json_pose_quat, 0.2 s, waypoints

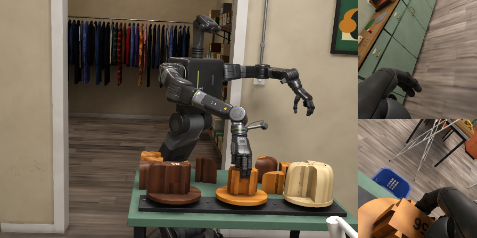R 662 -394 138, -1 1 -100, 77 -64 -1, 42, tips 16 18 125, 23 74 125, 6 74 125, -10 43 56, -22 42 51. L 420 421 260, 0 1 -100, -100 -1 0, 61, tips 16 -9 124, 24 -85 126, 6 -85 125, -10 -40 66, -22 -39 60. Base. Camera 1531 -1562 623, -71 67 -20, 68 73 5
{"right": {"position": [0.662, -0.394, 0.138], "rotation": [0.005, -0.906, -0.423, 0.003], "gripper": 0.042, "thumb": [0.016, 0.018, 0.125], "index": [0.023, 0.074, 0.125], "middle": [0.006, 0.074, 0.125], "ring": [-0.010, 0.043, 0.056], "little": [-0.022, 0.042, 0.051]}, "left": {"position": [0.420, 0.421, 0.260], "rotation": [0.004, -0.709, 0.705, 0.003], "gripper": 0.061, "thumb": [0.016, -0.009, 0.124], "index": [0.024, -0.085, 0.126], "middle": [0.006, -0.085, 0.125], "ring": [-0.010, -0.040, 0.066], "little": [-0.022, -0.039, 0.060]}, "base": [0.000, 0.000, 0.000]}

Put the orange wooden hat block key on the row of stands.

{"right": {"position": [0.662, -0.393, 0.130], "gripper": 0.029, "thumb": [0.016, 0.017, 0.125], "index": [0.024, 0.074, 0.125], "middle": [0.006, 0.075, 0.125]}, "left": {"thumb": [0.016, -0.009, 0.125], "little": [-0.021, -0.039, 0.059]}}
